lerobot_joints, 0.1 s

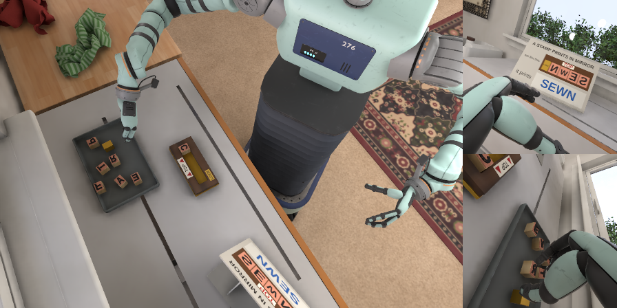R joints 4 64 3 112 76 -61 -12, 478 -417 857, 30 -29 -91, 75 66 4, 21, tips 12 16 104, 13 63 105, 5 36 62. L joints -33 41 10 132 108 -27 17, 328 272 882, 33 -87 -36, -94 -33 -9, 81, tips 13 10 103, 18 -89 104, 3 -89 105. Torso joints 218. Base. Camera 731 44 1673, -39 -18 -90, -49 87 4
{"right_j1.pos": 4.5, "right_j2.pos": 63.6, "right_j3.pos": 2.6, "right_j4.pos": 111.6, "right_j5.pos": 75.6, "right_j6.pos": -60.9, "right_j7.pos": -12.2, "right_grip.pos": 26, "right_thumb_x.pos": 12.3, "right_thumb_y.pos": 15.7, "right_thumb_z.pos": 104.4, "right_index_x.pos": 12.6, "right_index_y.pos": 62.8, "right_index_z.pos": 105.3, "right_middle_x.pos": 5.3, "right_middle_y.pos": 36.4, "right_middle_z.pos": 62.0, "left_j1.pos": -32.6, "left_j2.pos": 40.9, "left_j3.pos": 10.5, "left_j4.pos": 131.5, "left_j5.pos": 107.8, "left_j6.pos": -26.7, "left_j7.pos": 17.3, "left_grip.pos": 100, "left_thumb_x.pos": 12.7, "left_thumb_y.pos": 10.3, "left_thumb_z.pos": 103.3, "left_index_x.pos": 17.8, "left_index_y.pos": -89.0, "left_index_z.pos": 104.3, "left_middle_x.pos": 3.4, "left_middle_y.pos": -89.5, "left_middle_z.pos": 105.3, "t1.pos": 218.3, "forward.pos": 0.0, "left.pos": 0.0, "turn_left.pos": 0.0}

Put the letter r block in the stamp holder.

{"right_j1.pos": 12.6, "right_j2.pos": 63.5, "right_j3.pos": -1.7, "right_j4.pos": 100.3, "right_j5.pos": 88.5, "right_j6.pos": -60.4, "right_j7.pos": -31.8, "right_grip.pos": 26, "right_thumb_x.pos": 12.4, "right_thumb_y.pos": 15.6, "right_thumb_z.pos": 104.4, "right_index_x.pos": 12.5, "right_index_y.pos": 62.5, "right_index_z.pos": 105.3, "right_middle_x.pos": 5.2, "right_middle_y.pos": 36.4, "right_middle_z.pos": 62.2, "left_j1.pos": -32.5, "left_j2.pos": 40.8, "left_j3.pos": 10.4, "left_j4.pos": 131.4, "left_j5.pos": 107.9, "left_j6.pos": -26.8, "left_j7.pos": 17.2, "left_grip.pos": 100, "left_thumb_x.pos": 12.7, "left_thumb_y.pos": 10.2, "left_thumb_z.pos": 103.3, "left_index_x.pos": 17.8, "left_index_y.pos": -89.0, "left_index_z.pos": 104.3, "left_middle_x.pos": 3.4, "left_middle_y.pos": -89.4, "left_middle_z.pos": 105.3, "t1.pos": 218.9, "forward.pos": 0.0, "left.pos": 0.1, "turn_left.pos": 0.0}
